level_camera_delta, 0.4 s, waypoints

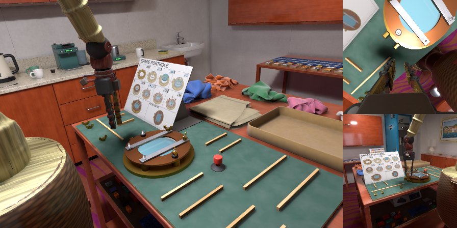R -249 365 806, 1 100 -1, -5 -1 -100, 28. Base. Camera 487, -3 40 92, 100 8 0

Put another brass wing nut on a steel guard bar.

R435532548500421501500 B500500500
